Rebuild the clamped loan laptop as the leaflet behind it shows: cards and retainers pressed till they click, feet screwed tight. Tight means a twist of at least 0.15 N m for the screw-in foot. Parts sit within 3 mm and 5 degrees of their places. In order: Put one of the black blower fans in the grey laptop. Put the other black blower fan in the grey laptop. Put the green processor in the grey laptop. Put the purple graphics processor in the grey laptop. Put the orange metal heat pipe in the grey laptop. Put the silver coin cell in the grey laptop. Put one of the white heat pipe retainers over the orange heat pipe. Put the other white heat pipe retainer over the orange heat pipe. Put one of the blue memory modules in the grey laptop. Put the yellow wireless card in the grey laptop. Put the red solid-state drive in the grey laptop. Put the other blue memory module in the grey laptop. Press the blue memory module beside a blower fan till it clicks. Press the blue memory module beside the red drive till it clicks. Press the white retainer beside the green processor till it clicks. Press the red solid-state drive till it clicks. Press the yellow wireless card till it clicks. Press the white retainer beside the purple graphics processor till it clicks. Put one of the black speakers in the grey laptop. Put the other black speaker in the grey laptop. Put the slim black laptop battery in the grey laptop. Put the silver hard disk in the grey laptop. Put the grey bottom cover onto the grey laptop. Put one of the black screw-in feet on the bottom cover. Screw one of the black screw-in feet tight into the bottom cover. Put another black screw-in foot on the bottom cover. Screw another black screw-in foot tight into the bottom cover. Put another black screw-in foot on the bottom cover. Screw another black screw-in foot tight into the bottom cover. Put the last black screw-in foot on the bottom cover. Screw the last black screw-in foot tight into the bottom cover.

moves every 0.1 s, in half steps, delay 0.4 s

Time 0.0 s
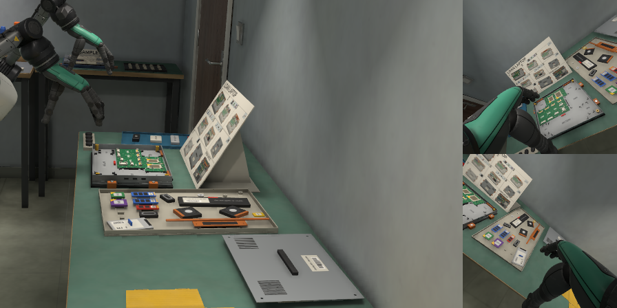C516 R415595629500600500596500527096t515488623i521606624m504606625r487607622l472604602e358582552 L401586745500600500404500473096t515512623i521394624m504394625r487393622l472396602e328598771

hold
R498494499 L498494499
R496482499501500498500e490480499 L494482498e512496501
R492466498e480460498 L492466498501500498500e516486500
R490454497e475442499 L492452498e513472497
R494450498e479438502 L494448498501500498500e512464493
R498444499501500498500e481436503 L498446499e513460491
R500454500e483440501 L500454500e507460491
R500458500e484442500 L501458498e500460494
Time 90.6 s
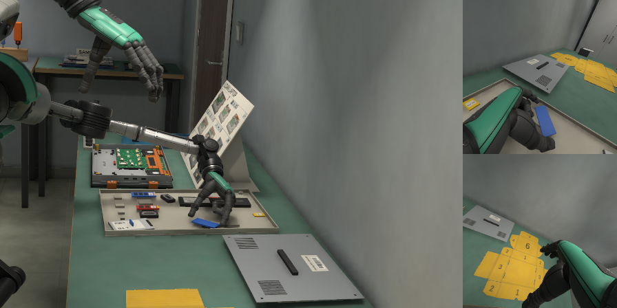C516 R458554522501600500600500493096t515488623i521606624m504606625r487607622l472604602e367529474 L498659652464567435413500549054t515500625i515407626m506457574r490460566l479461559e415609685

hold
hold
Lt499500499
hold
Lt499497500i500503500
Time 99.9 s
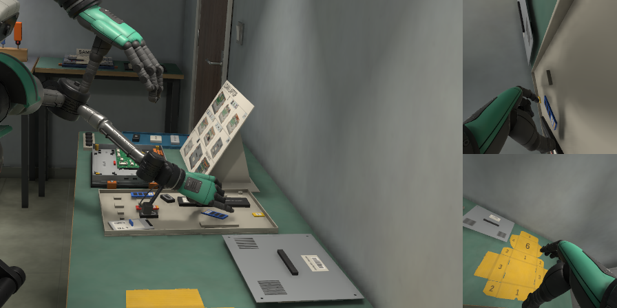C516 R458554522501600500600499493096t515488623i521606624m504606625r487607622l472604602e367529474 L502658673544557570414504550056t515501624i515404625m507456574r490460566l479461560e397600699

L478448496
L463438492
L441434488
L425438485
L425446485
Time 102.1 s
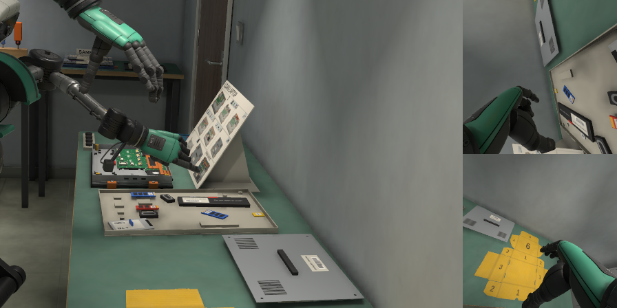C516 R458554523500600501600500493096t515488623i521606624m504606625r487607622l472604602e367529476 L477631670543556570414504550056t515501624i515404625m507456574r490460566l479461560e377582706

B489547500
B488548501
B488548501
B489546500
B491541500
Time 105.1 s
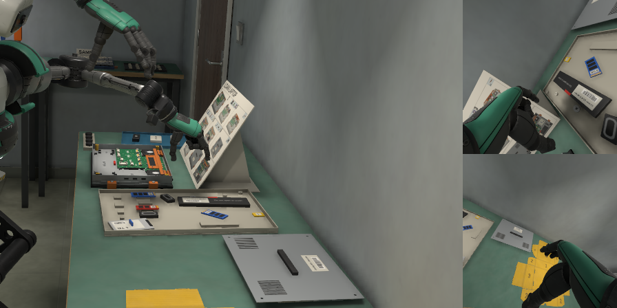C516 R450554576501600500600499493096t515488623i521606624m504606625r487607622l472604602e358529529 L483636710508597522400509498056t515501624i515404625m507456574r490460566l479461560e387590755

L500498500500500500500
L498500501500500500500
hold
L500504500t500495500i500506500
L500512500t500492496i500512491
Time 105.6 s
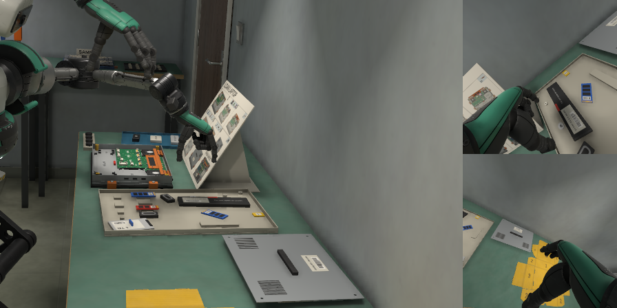C516 R450554576501600500600500493096t515488623i521606624m504606625r487607622l472604602e358529529 L487634701500600500401500483056t515501624i515404625m507456574r490460566l479461560e396590751

L500530500t500489489i500513487
L499552502t501488483i501511484
L499570502t501491486i502510490
L499582502t501489492i502510495
L499582502t499497499i499499500
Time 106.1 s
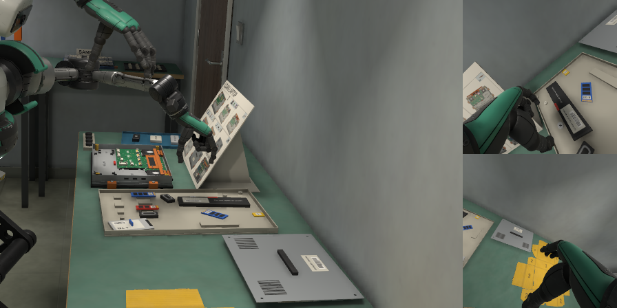C516 R449554576501600500600499493096t515488623i521606624m504606625r487607622l472604602e358529529 L487636702500600500401500483044t515494623i515415621m507456574r490460566l479461560e396590752

L499564502501500498500t500495499i500503499m500500499r500500499l500499499
L500540500i500504500m500500501r499500500l500499500
L498522499t501497499r499500500
L500510500t500498500m500500501r500500501l500500501
Lt501500500
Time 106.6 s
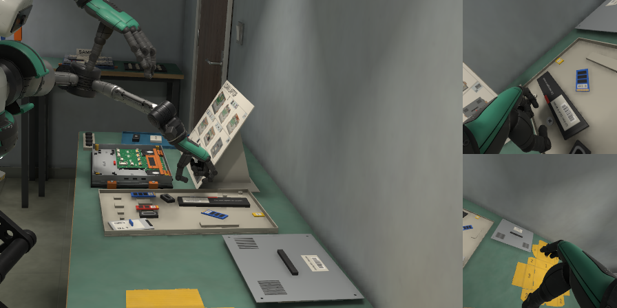C516 R450554576501600500600499493096t515488623i521606624m504606625r487607622l472604602e358529529 L487655702500600500401500484025t516481607i516426608m507456574r490460566l479461560e396595751

Lt500498499i500503499m500500499r500500499l501500499
Lt501500500i500499500r500500499l501500500
Lt500498500i500499500r500501500
Lr500500501
hold
hold
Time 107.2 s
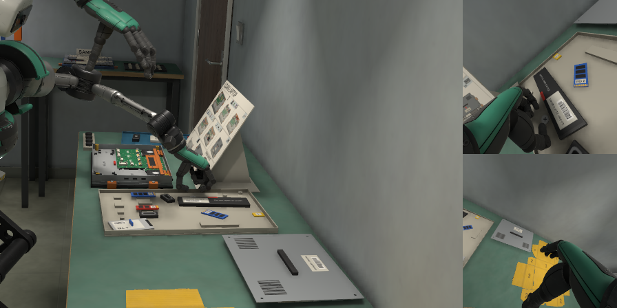C516 R449554576501600500600499493096t515488623i521606624m504606625r487607622l472604602e358529529 L487660702501600500401501484017t517476606i517432607m507456574r490460566l479461559e396597750

L498508501
L496518501
L495524503
L498524501
L498518501
L500510500502500501500
hold
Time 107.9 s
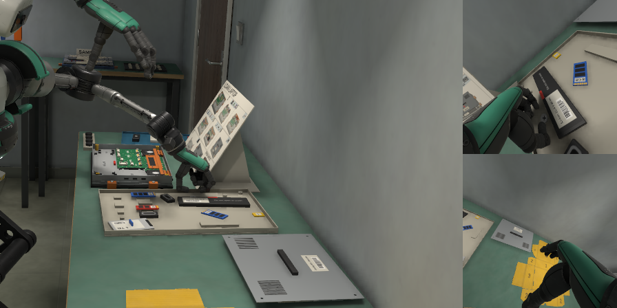C516 R449554576501600500600499493096t515488623i521606624m504606625r487607622l472604602e358529529 L487661702501600500401501484016t517475606i517431608m507456574r490460566l479461560e396597750

hold
L499502502
hold
hold
hold
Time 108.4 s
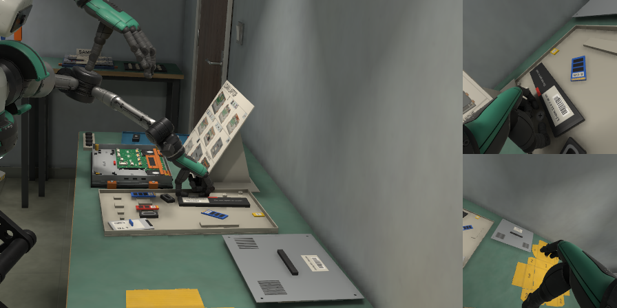C516 R449554576501600500600499493096t515488623i521606624m504606625r487607622l472604602e358529529 L486665702501600501401501484016t517475606i517431607m507456574r490460566l479461560e396598750

hold
Lt500497500i500502501
Lt500495500i500504501
Li500504501
Li500504500
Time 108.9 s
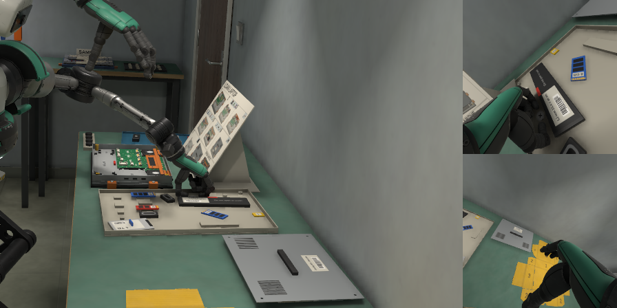C516 R449554576501600500600499493096t515488623i521606624m504606625r487607622l472604602e358529529 L486665702501600501401501484016t517475606i517431607m507456574r490460566l479461560e396598750

Li500505500m500500501
L498502499t500499500
Lt500498500i500504501
Lt501500500i500500501
Lt500499499i500502499m500500499r500500498l500500499
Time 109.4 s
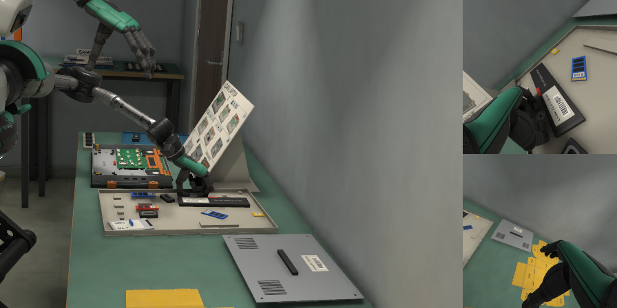C516 R449554576501600500600499493096t515488623i521606624m504606625r487607622l472604602e358529529 L486665703501600501401501484009t517470606i518436607m507457574r490460566l479461560e396598750

Lt501498498i501503498m500500497r500500497l500500497
Lr500500497
Lt500496499i500504499m500500497r500500497l501500497
Lt500497499m500500497r500500497
Lm500500497r500500497l500500498
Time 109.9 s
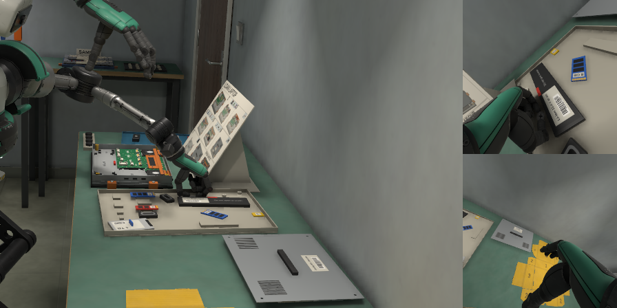C516 R449554576501600500600499493096t515488623i521606624m504606625r487607622l472604602e358529529 L486665702501600501401501484007t517470606i518439608m507457574r490460566l479461560e396598750

Lm500500497r500500497l500500498
hold
Lm500500497r500499498l500499498
hold
hold
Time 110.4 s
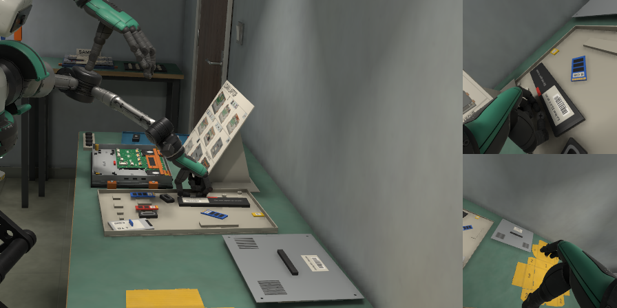C516 R449554576501600500600499493096t515488623i521606624m504606625r487607622l472604602e358529529 L486665702501600501401501484006t518469606i518438608m507457570r490460562l479460556e396598750

L500498500i501505498m500499498r500499499l500499499
L500490500e502490501
L500478500
L499468502
L495458503500494500500
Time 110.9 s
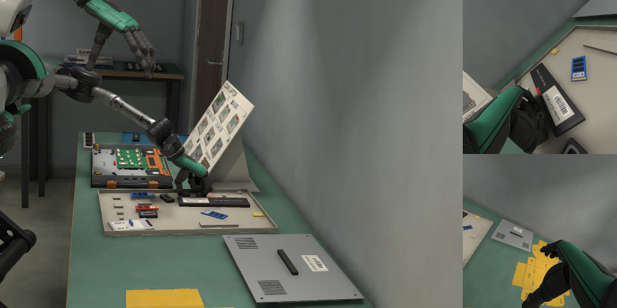C516 R449554576501600500600499493096t515488623i521606624m504606625r487607622l472604602e358529529 L486665702501600501401501484006t518469606i518438608m507456566r490459559l478459553e396598750

L492450506500486500500
L472452525500474500500
L446460545500460500500
L422476563500444500500
L408490576499430502500
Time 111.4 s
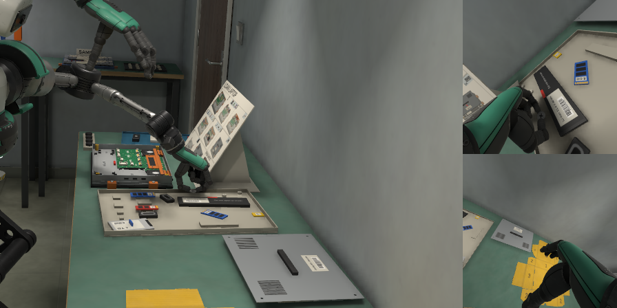C516 R450554576501600500600499493096t515488623i521606624m504606625r487607622l472604602e358528529 L486660703500600501401500483007t518469606i518439608m507455564r490459558l478459552e395596751

L402498582499420502500
L402500582499414502500
L402502582501412502500
L402500582501414502500
L402500582501418502500
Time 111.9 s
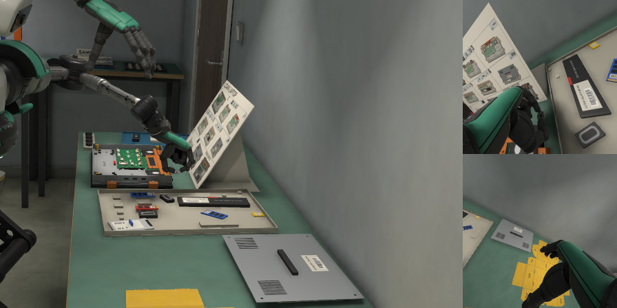C516 R449554576500600500600500493096t515488623i521606624m504606625r487607622l472604602e358528529 L470650716501600501418501443007t518469606i518439608m507455564r490459558l478459552e384590756

L402502581501426502500
L413506571501438502500e443478505
L427510558499454502500
L451516540499470502500
L470520525499484502500
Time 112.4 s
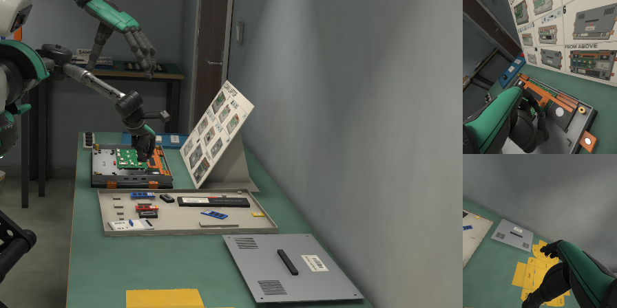C516 R450554576500600500600500493096t515488623i521606624m504606625r487607622l472604602e358529529 L447650735501600500474501403007t518469606i518439608m507455564r490459558l478459552e370584759

L486518513
L495512505502498501500
hold
L500502500
hold
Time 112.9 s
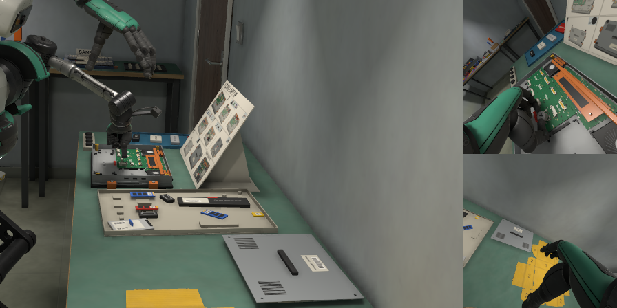C516 R449554576501600500600499493096t515488623i521606624m504606625r487607622l472604602e358529529 L428653751500600500518500402007t518469606i518439608m507455564r490459558l478459552e359579760

hold
Lt499497499r500499499
hold
hold
L500504500
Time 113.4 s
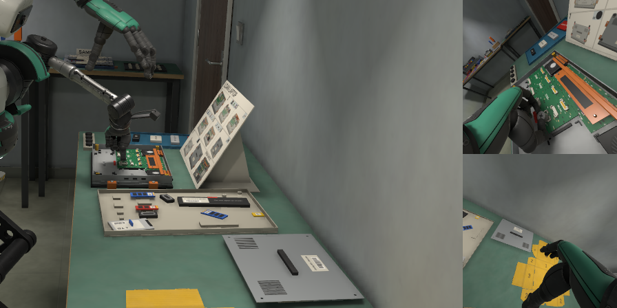C516 R449554576501600500600499493096t515488623i521606624m504606625r487607622l472604602e358529529 L428655752500600501519501402007t518469606i518439608m507455564r490459558l478459552e360579760

L499510502t500498498i501504498
L499514502t500499499i501503499m500500502r500500501l501501501
L498514501r500501502
L498512499i500503499m500501503l501501502
Li500502499m500500501l500500501
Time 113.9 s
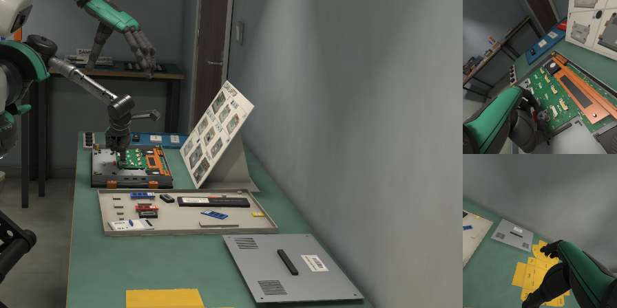C516 R449554576501600500600499493096t515488623i521606624m504606625r487607622l472604602e358529529 L428656752500600501519501402007t517469607i518439608m507455564r490458557l478459552e360579760

L500502500i500501500m500500499r500499499l500499500
Lt500501500i500499500l500500499
Lt500502500i500499500l500500499
Lt500503500i500498499
Lt500504501i500497500
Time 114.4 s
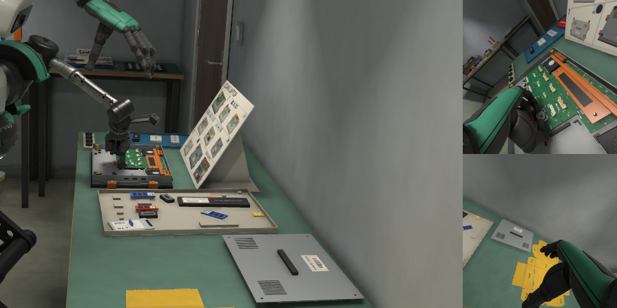C516 R449554576501600500600499493096t515488623i521606624m504606625r487607622l472604602e358529529 L427659752500600501519501402006t517469607i518439608m507456567r490459559l479460554e361580760

Lt500507501i500493500m500500501r500501501l500500501
Lt500507500i499493500m500501505r500500503l501502503
Lt500506500m500500506r499500504
Lt500501500i499499500m500500506r499500504l501502503
Lt500498500m500500504l500500502
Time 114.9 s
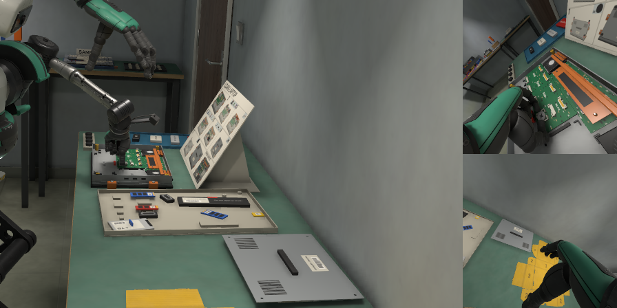C516 R449554576501600500600499493096t515488623i521606624m504606625r487607622l472604602e358529529 L427659752500600501519501402011t517472606i518436607m507456565r490458558l478459553e361580760

Lr500500502l500500502
Lr500500502
Ll500500502
Lm500500501
Lr500501501
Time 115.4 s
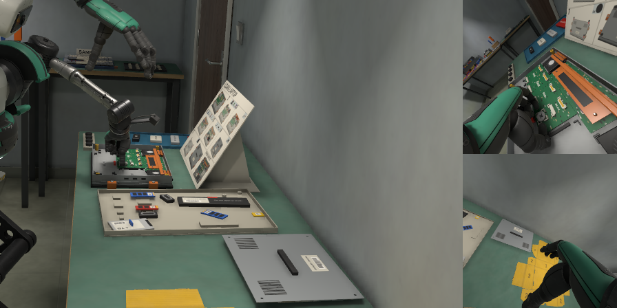C516 R449554576501600500600499493096t515488623i521606624m504606625r487607622l472604602e358529529 L427659752500600501519501402018t517476607i517431607m507456573r490458563l479461557e361580760

hold
Lr500501501
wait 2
L500496500
L500490500
L501484498
L501478498t500503500i500497500
L508472494498502499500t499508500i499492500
L518468482498504499500t498513507i498487507
L538476461498506499500t498515513i498484515
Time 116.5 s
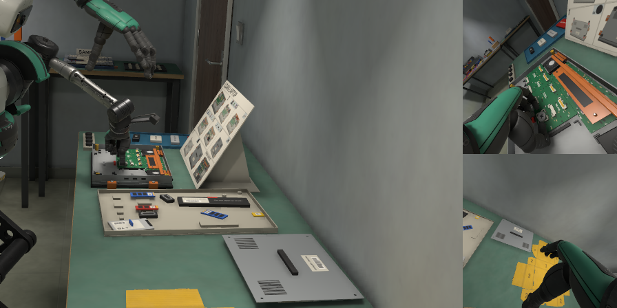C516 R449554576501600500600499493096t515488623i521606624m504606625r487607622l472604602e358529529 L428658752500600501519501402017t517475606i517431608m507457574r490460566l478461559e360579760

L560484442496510499500t500512515i499487515
L579494425494516500500t500507509i500494508
L591498413494520500500
L597500407492524500500
L597500405492526500500t499501501e603534467
